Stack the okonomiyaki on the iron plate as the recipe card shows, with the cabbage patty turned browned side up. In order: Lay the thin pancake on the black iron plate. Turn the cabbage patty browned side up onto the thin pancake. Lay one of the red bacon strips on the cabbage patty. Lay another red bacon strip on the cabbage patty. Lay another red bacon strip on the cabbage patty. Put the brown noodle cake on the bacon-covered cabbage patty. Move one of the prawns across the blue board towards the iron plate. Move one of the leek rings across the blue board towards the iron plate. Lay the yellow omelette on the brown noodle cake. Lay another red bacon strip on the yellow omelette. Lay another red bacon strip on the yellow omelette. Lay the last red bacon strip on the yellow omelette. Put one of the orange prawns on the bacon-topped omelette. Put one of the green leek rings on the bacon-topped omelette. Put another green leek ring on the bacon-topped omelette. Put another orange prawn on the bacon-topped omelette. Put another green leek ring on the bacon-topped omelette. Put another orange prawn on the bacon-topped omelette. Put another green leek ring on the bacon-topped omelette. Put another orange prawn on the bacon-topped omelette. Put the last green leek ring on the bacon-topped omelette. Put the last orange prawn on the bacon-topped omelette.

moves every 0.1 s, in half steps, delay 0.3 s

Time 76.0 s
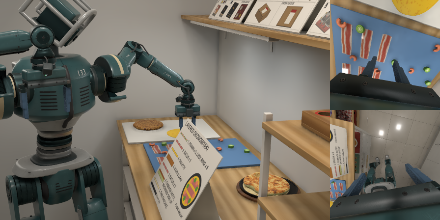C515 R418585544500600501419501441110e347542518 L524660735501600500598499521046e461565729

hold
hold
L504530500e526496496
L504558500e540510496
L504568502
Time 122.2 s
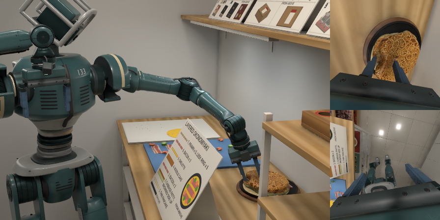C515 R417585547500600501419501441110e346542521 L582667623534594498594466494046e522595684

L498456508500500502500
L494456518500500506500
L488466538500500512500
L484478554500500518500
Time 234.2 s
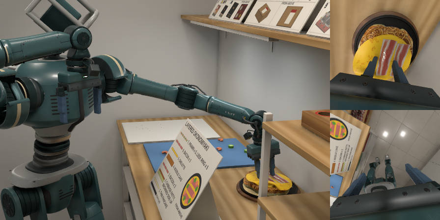C515 R443585537500600501439501421110e382542493 L595665622516599497596485525042e521599659

L440492572501502504500
L427504587502502507500
L422506590500502506503
L422508592500502506500
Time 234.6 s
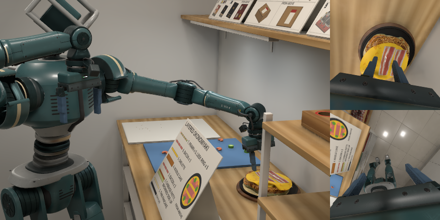C515 R443585537500600501439501421110e382542493 L587659631515599497596487524042e518596676

L421508594502502507500
L422508592502502507500
L422508592500502508500
L422508592500502508500
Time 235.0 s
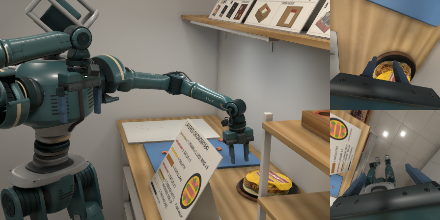C515 R443585537500600501439501421110e382542493 L570660651511599498597490523045e507589698

L422508592502502507500
L422506592502502507500
L424506591500502506500e440444537
L428506586500500506500
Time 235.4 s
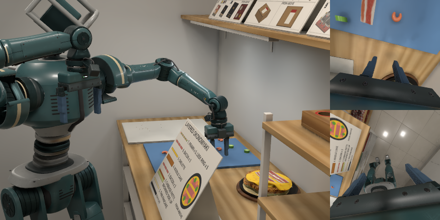C515 R443585537500600501439501421110e382542493 L552662671506600499598494521045e494576712

L434506579500500506500
L447504562501502504500
L463502542501502504500
L481502522501500502500
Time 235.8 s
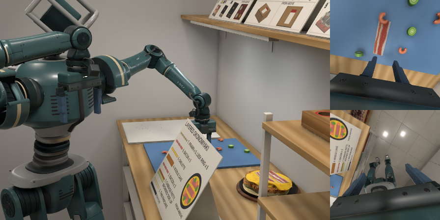C515 R443585537500600501439501421110e382542493 L536664690502600499598498520045e482564719

hold
hold
hold
hold
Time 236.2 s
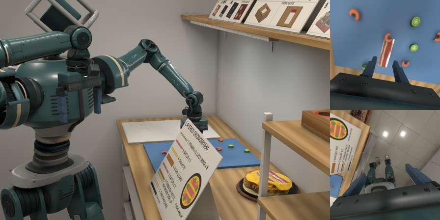C515 R443585537500600501439501421110e382542493 L531664696500600500598500520045e478561720

hold
hold
hold
hold
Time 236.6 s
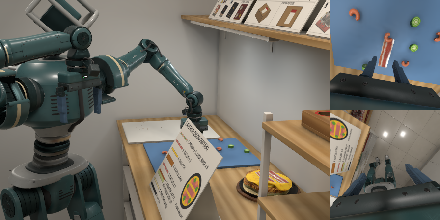C515 R443585537500600501439501421110e382542493 L531664696500600500598500520045e478561720

hold
hold
hold
hold
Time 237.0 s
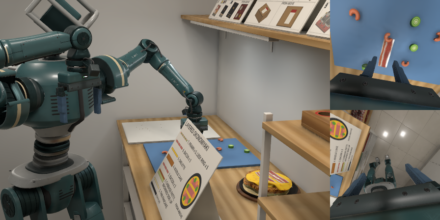C515 R443585537500600501439501421110e382542493 L531664696500600500598500520045e478561720

hold
hold
hold
hold
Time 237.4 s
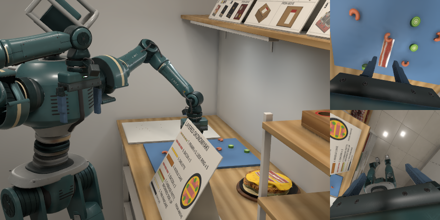C515 R443585537500600501439501421110e382542493 L531664696500600500598500520045e478561720

L502500501
hold
hold
hold
